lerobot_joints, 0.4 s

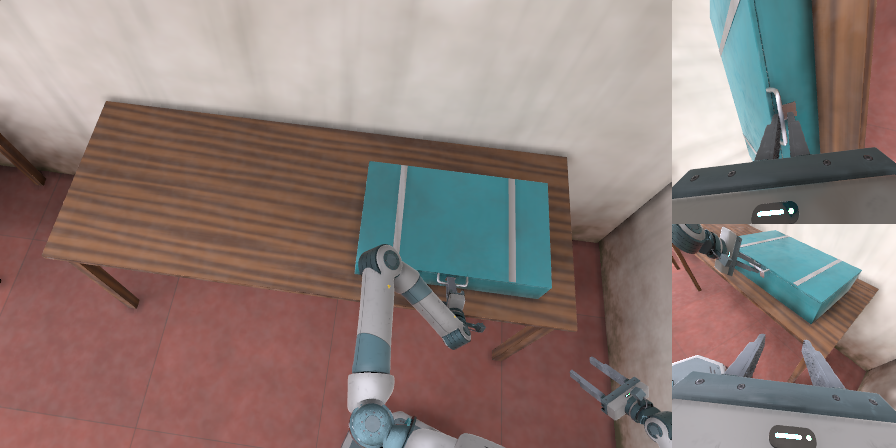R joints 91 81 -103 126 102 -30 -25, 536 -278 1017, 43 66 -62, 84 -54 0, 69. L joints 91 26 -125 123 24 -96 42, 642 180 920, 79 27 -55, -52 -18 -84, 14. Torso joints 731. Base. Camera -46 286 2601, 38 19 -91, 46 -89 1
{"right_j1.pos": 90.5, "right_j2.pos": 81.5, "right_j3.pos": -102.7, "right_j4.pos": 125.7, "right_j5.pos": 102.4, "right_j6.pos": -30.1, "right_j7.pos": -24.9, "right_grip.pos": 54, "left_j1.pos": 91.4, "left_j2.pos": 25.5, "left_j3.pos": -125.5, "left_j4.pos": 123.5, "left_j5.pos": 24.1, "left_j6.pos": -96.4, "left_j7.pos": 41.9, "left_grip.pos": 11, "t1.pos": 731.3, "forward.pos": 0.0, "left.pos": 0.0, "turn_left.pos": 0.0}

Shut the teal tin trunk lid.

{"right_j1.pos": 90.5, "right_j2.pos": 81.5, "right_j3.pos": -102.7, "right_j4.pos": 125.8, "right_j5.pos": 102.3, "right_j6.pos": -30.0, "right_j7.pos": -24.9, "right_grip.pos": 54, "left_j1.pos": 92.3, "left_j2.pos": 24.9, "left_j3.pos": -124.9, "left_j4.pos": 126.5, "left_j5.pos": 26.0, "left_j6.pos": -99.2, "left_j7.pos": 42.8, "left_grip.pos": 24, "t1.pos": 732.1, "forward.pos": -0.2, "left.pos": 0.0, "turn_left.pos": 0.0}
